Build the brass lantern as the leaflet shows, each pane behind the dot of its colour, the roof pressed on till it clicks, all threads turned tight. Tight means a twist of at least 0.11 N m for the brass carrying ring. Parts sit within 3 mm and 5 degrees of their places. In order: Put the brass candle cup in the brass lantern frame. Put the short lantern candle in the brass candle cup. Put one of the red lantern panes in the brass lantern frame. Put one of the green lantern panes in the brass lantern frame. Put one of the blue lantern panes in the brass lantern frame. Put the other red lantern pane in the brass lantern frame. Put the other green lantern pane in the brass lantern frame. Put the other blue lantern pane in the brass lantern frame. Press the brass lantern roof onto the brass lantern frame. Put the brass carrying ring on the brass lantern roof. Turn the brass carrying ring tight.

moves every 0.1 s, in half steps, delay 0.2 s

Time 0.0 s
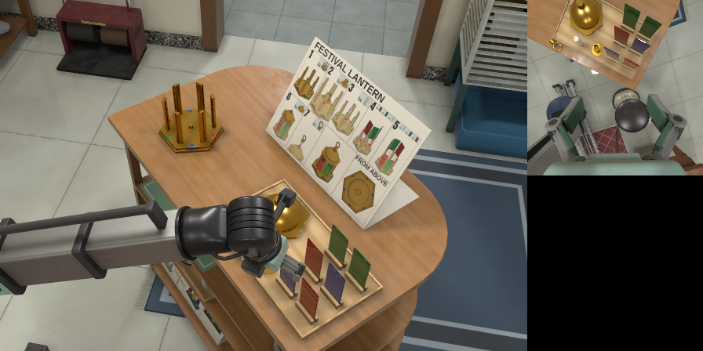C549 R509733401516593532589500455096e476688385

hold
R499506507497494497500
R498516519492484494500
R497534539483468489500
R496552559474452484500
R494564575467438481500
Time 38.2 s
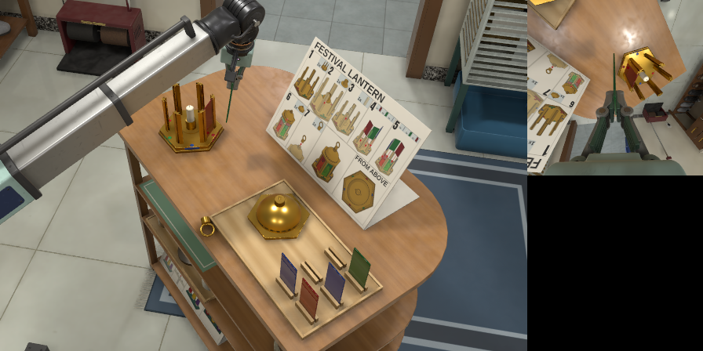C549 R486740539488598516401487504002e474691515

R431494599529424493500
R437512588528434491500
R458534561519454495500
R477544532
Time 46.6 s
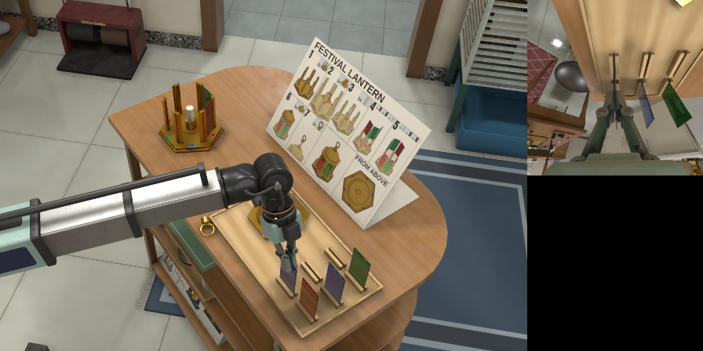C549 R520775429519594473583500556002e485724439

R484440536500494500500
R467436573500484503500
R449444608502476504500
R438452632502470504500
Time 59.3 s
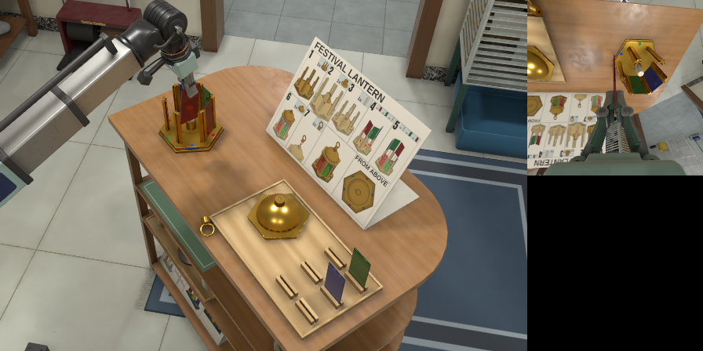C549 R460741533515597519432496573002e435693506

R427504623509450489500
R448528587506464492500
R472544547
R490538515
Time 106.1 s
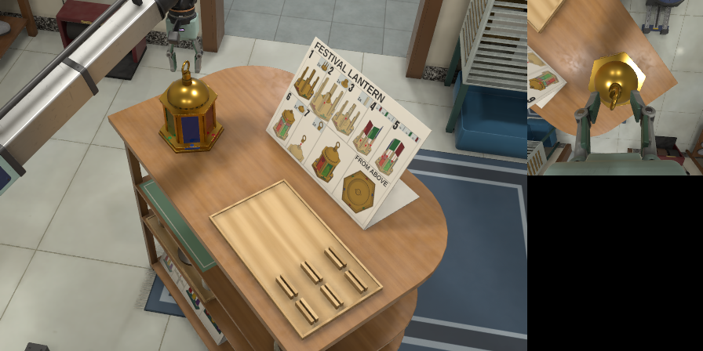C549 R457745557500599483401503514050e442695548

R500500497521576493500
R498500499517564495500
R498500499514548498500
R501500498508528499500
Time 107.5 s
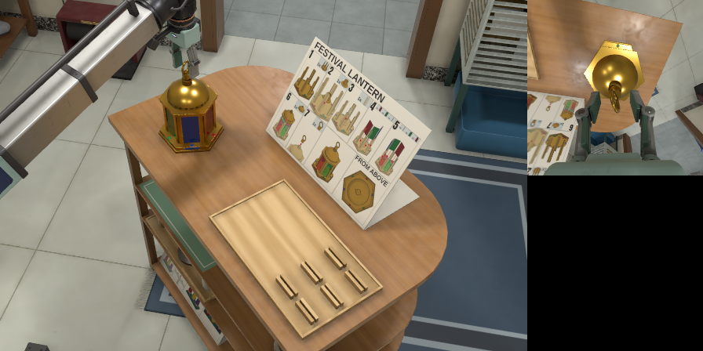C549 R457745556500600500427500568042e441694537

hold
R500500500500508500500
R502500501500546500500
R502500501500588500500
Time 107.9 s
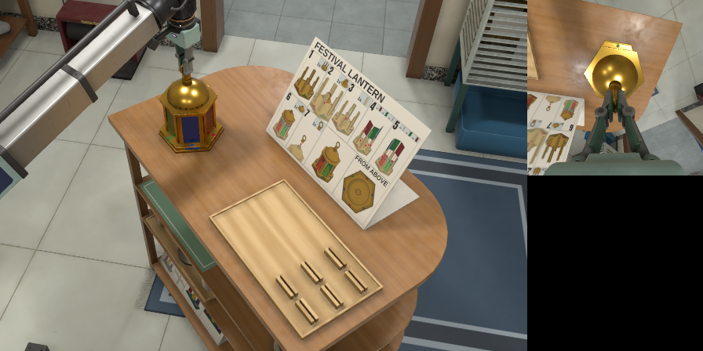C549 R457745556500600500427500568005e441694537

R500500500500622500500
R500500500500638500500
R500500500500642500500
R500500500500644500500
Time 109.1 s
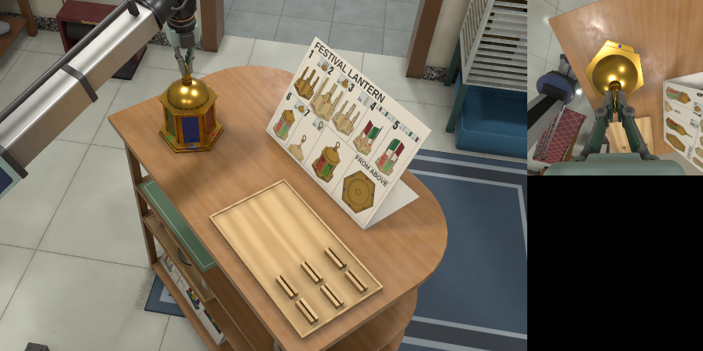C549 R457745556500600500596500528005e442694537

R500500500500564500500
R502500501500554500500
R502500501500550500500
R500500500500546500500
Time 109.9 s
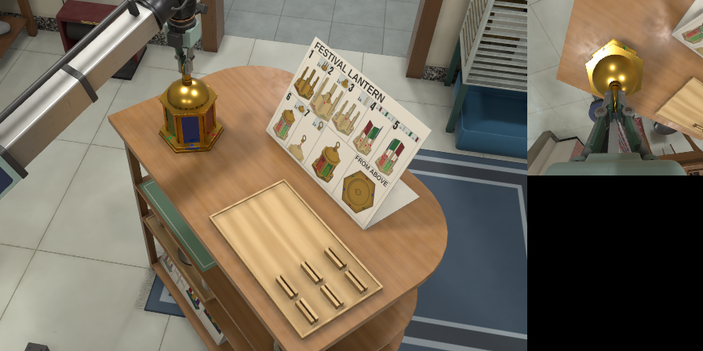C549 R457745556500600500590500457005e442694537

hold
R502500501500500500540
hold
hold
R500500500
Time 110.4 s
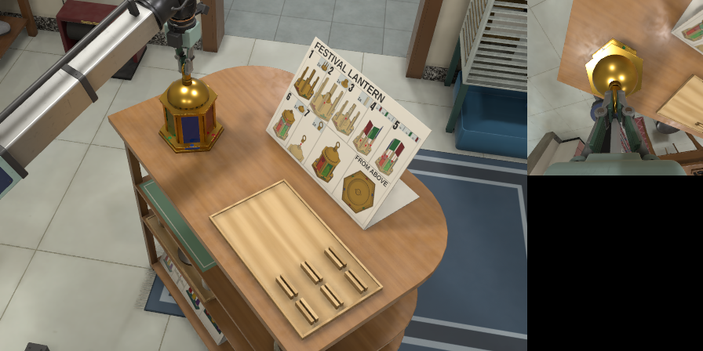C549 R457745556500600500590500456005e442694537

hold
hold
R500500500500492500500
R500500500500452500500
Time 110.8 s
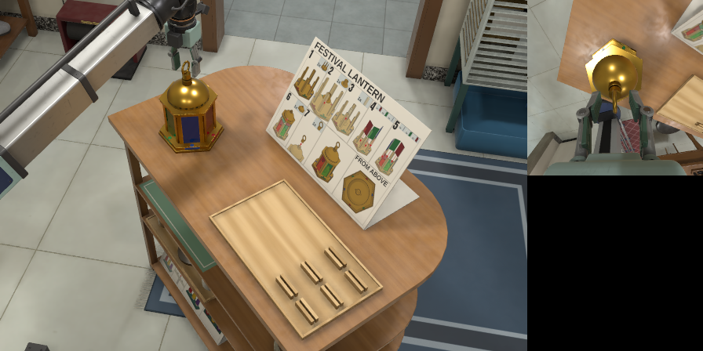C549 R457745556500600500590500456046e442694537

R500500500500404500500
R500500500500366500500
R498500499500348500500
R500500500500342500500
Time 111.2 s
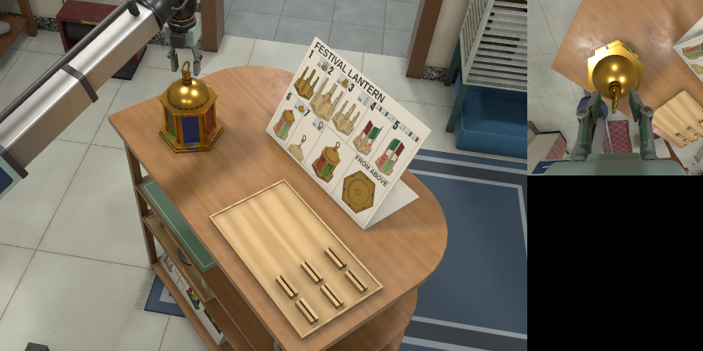C549 R457745556500600500599500485046e442694537

R500500500500340500500
R500500500500340500500
R500500500500340500500
R500500500500340500500
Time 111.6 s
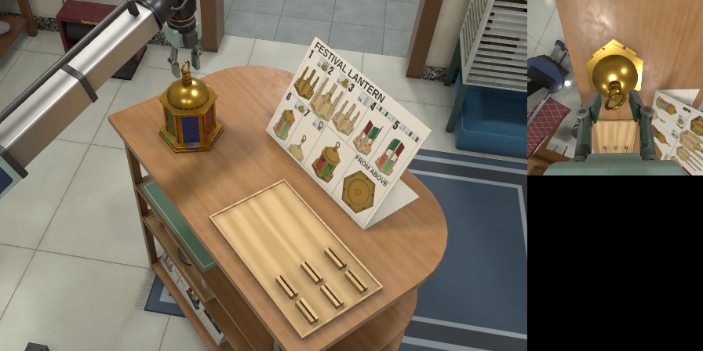C549 R457745556500600500574500567046e442694537

R500500500500340500500
R500500500500340500500
R500500500500340500500
R500500500500340500500
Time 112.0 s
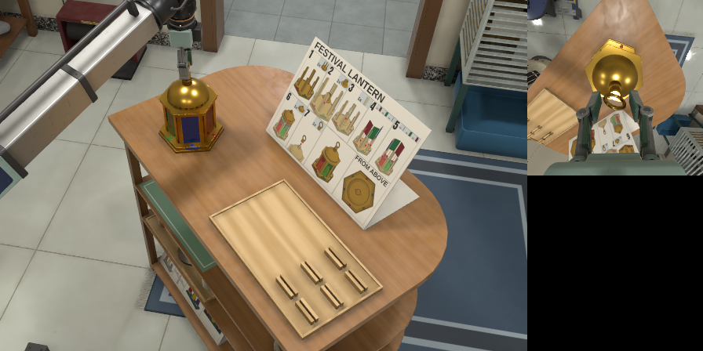C549 R457745556500600500494500600046e441694537

R500500500500340500500
R500500500500340500500
R500500500500340500500
R500500500500342500500
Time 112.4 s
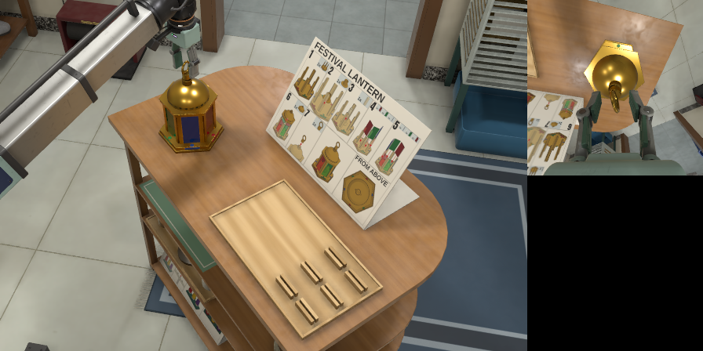C549 R457745556500600500418500558046e441694537

R500500500498342499500
R500500500498340499500
R500500500500340500500
R500500500500340500500
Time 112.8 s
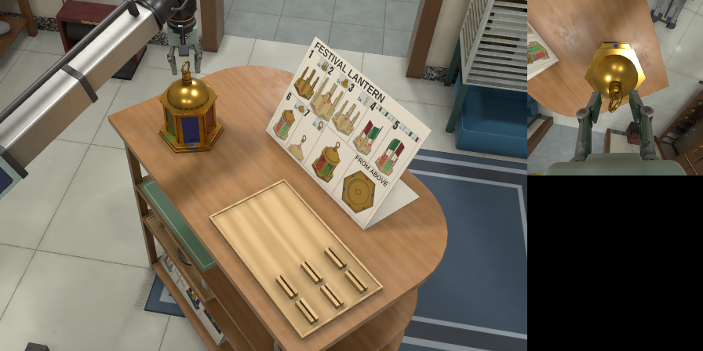C549 R457745556500600500404500473046e442694537

R500500500500340500500
R500500500500340500500
R500500500500340500500
R500500500500340500500
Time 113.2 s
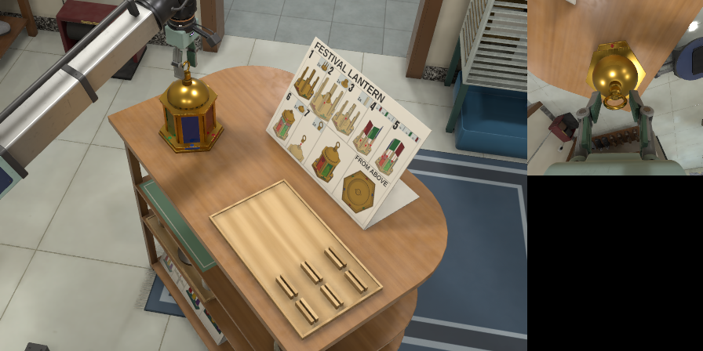C549 R457745556500600500461500408046e442694537

R500500500500348500460
R500500500500390500460
R500500500500438500460
R500500500500474500462
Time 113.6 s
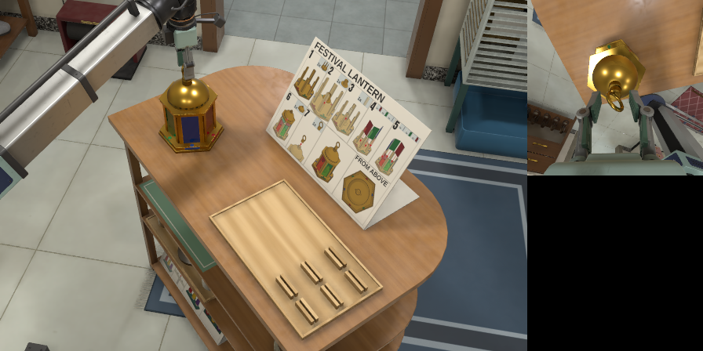C549 R457745556500600500546500411045e442694537

R500500500500492500500
hold
R500500500500508500500
R500500500500550500500
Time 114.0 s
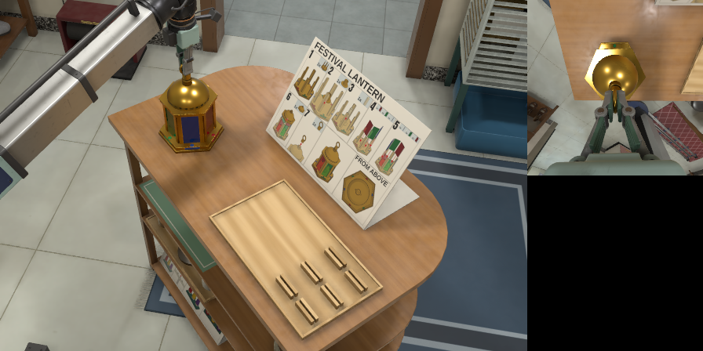C549 R457745556500600500561500421005e442694537

R500500500500598500500
R500500500500636500500
R500500500500652500500
R500500500500658500500
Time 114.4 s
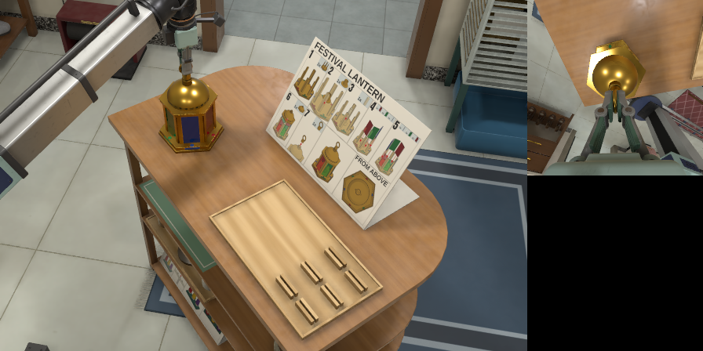C549 R457745556500600500533500406005e442694537

R500500500500658500500
R500500500500660500500
R499500502500660500500
R499500502500660500500
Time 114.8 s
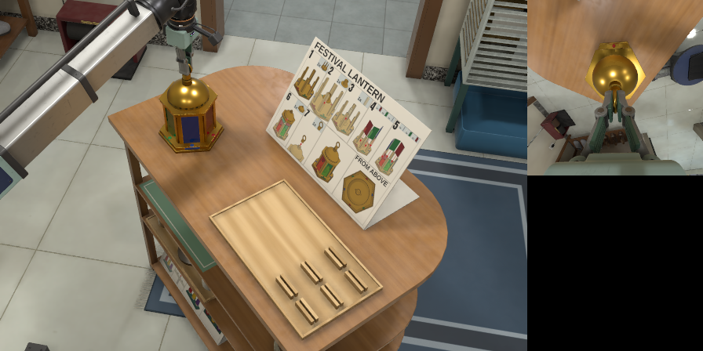C549 R457745556500600500448500414005e442694537

R499500502500660500500
R500500500500660500500
R500500500500660500500
R500500500500660500500
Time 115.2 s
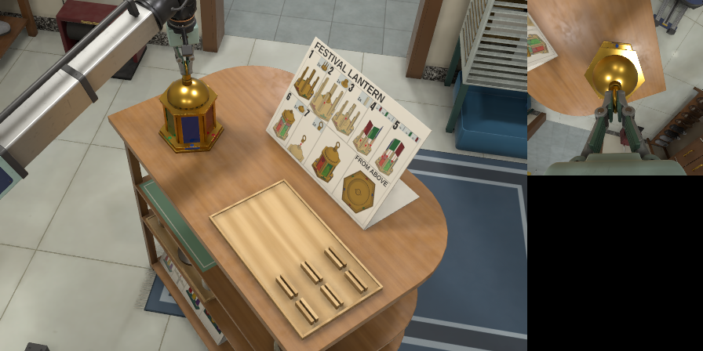C549 R457745556500600500401500487005e442695537

R500500500500660500500
R500500500500660500500
R500500500500660500500
R500500500500660500500
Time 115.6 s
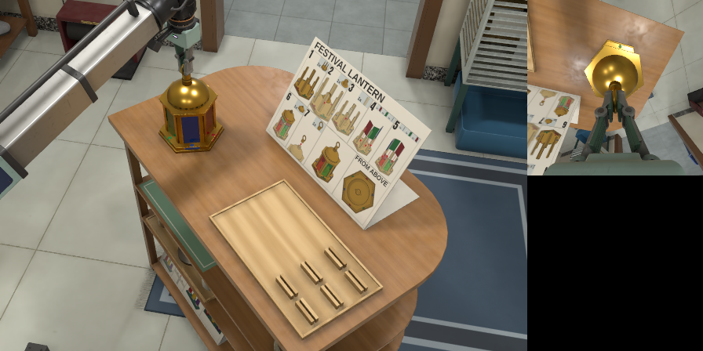C549 R457745556500600500428500569005e441695537

R500500500500660500500
R500500500500660500500
R500500500500660500500
R500500500500660500500
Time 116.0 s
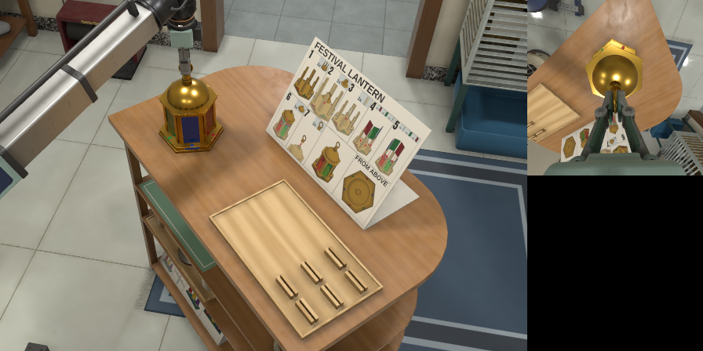C549 R457745556500600500509500600005e441695537

R500500500500660500500
R500500500500660500500
R500500500500660500500
R500500500500660500500
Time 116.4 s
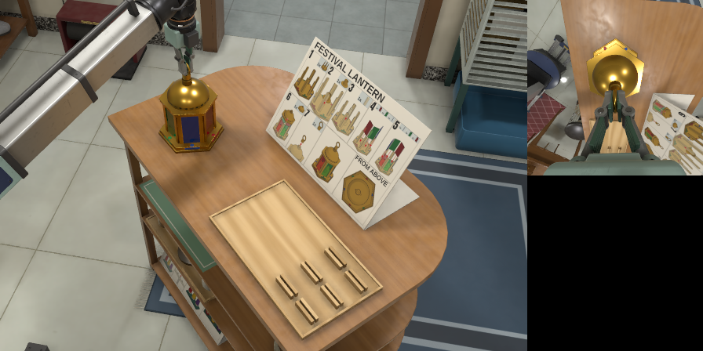C549 R457745556500600500583500555005e441695537

R500500500500652500500
R500500500500612500500
hold
R500500500500526500500
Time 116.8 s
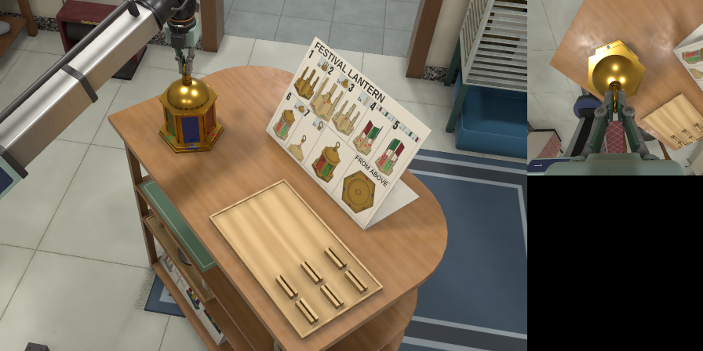C549 R457745556500600500596500472005e442695537

hold
hold
hold
hold
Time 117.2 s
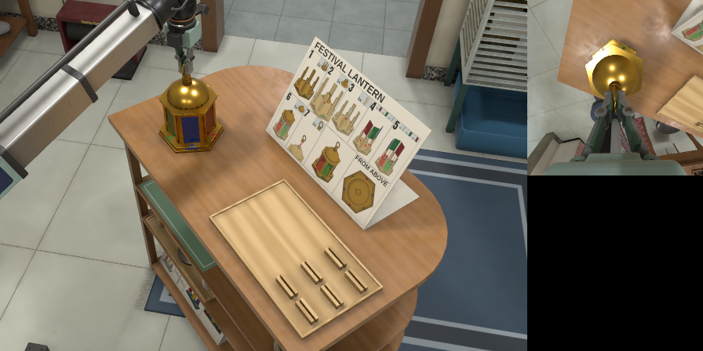C549 R457745556500600500589500455005e442695537

R500500500500500500540
hold
hold
hold
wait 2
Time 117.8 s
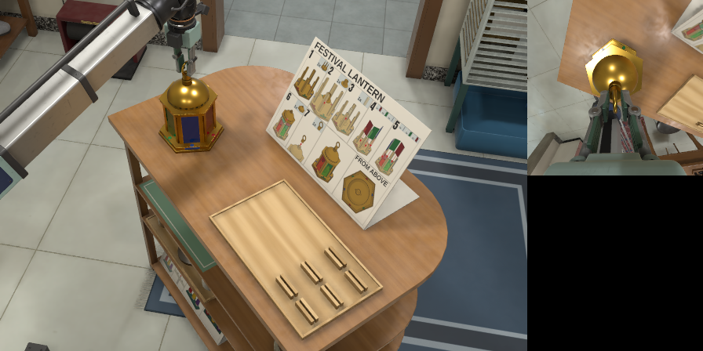C549 R457745556500600500589500455031e442695537

R500500500500474500500
R500500500500426500500
R500500500500382500500
R500500500500354500500
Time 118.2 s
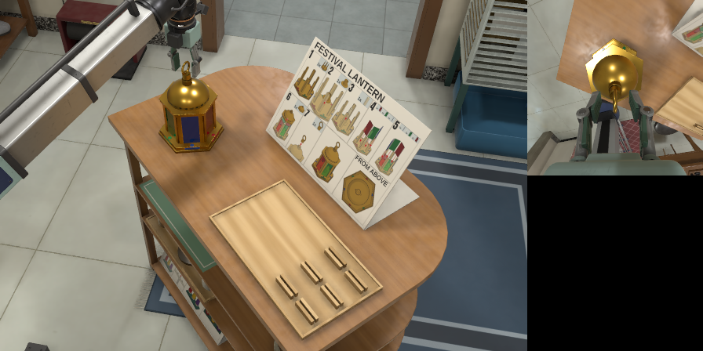C549 R457745556500600500592500461046e442695537

R500500500500344500500
R500500500500342500500
R500500500500340500500
R500500500500340500500
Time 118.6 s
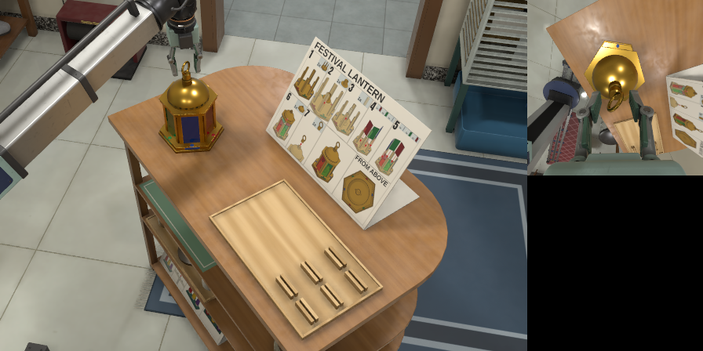C549 R457745556500600500592500538046e442695537

R500500500500340500500
R500500500500340500500
R500500500500340500500
R500500500500340500500
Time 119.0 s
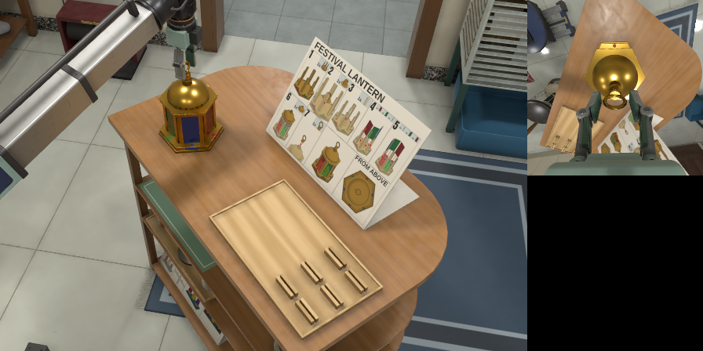C549 R457745556500600500528500596046e441695537

R500500500500340500500
R500500500500340500500
R500500500500340500500
R500500500500340500500
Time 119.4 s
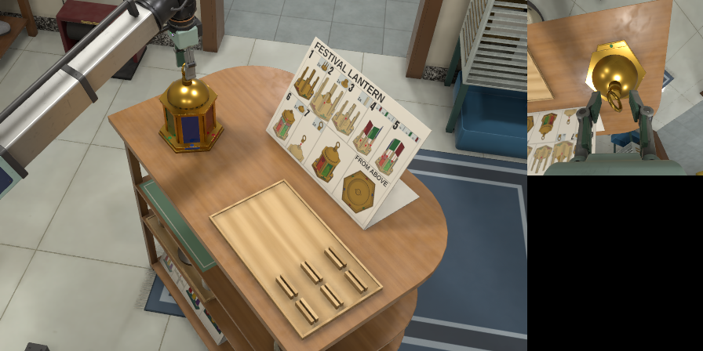C549 R457745556500600500442500582046e441695537

R500500500500340500500
R500500500500340500500
R500500500500340500500
R500500500500340500500
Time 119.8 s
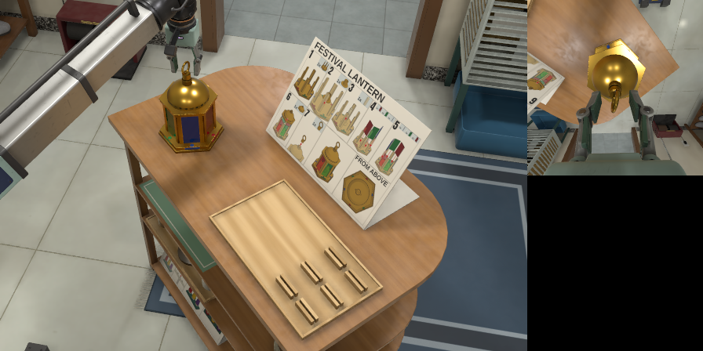C549 R457745556500600500400500506046e442695537

R500500500500340500500
R500500500500340500500
R500500500500340500500
R500500500501340498500
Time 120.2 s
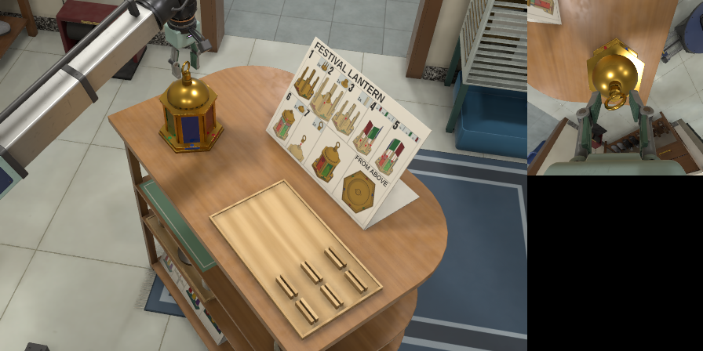C549 R457745556500600500433500426046e442695537

R500500500501340498500
R500500500500340500500
R500500500500368500460
R500500500500416500460
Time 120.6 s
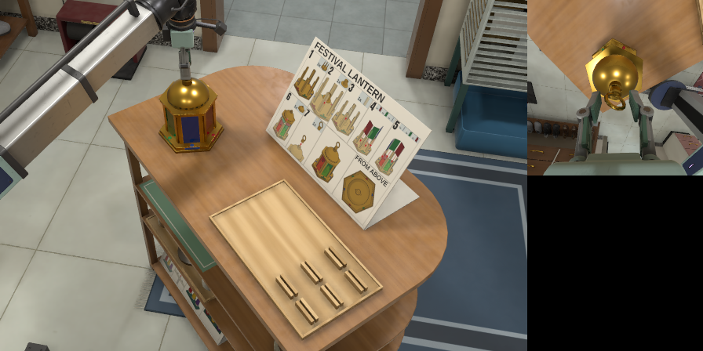C549 R457745556500600500517500401046e442695537

R500502500500460500460
R500500500500486500462
hold
R500500500
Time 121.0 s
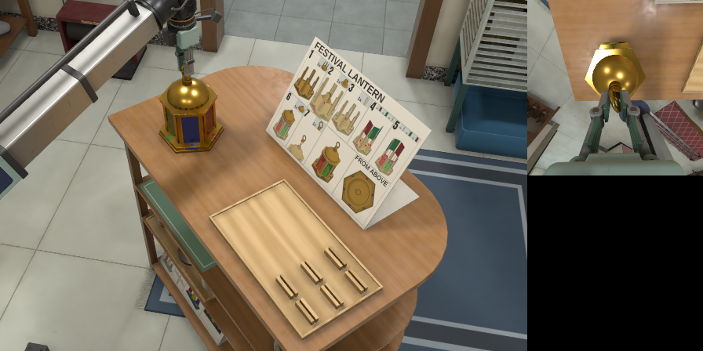C549 R457745556500600500560500420006e442695537

R500500500500526500500
R500500500500574500500
R500500500500618500500
R500500500500644500500
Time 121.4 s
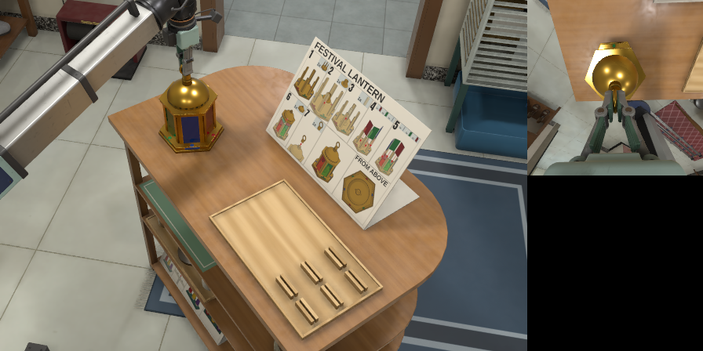C549 R457745556500600500555500416005e442695537

R500500500500654500500
R500500500500658500500
R500500500500660500500
R500500500500660500500
